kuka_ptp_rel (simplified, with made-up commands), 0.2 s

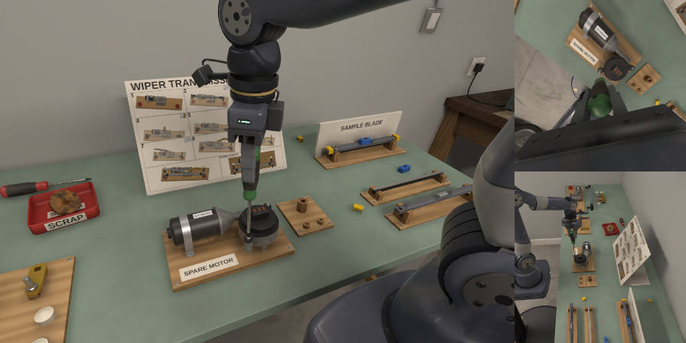R joints -34 10 100 0 70 158, 340 192 1099, -1 -1 -100, 84 -55 0, 33. Torso joints 550. Base. Camera -22 348 1359, 75 -35 -56, -40 -92 4

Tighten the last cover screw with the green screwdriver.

PTP_REL {A1 0.01, A2 -0.54, A3 -0.56, A4 0.03, A5 1.04, A6 -5.68}
GRIP(23.9)
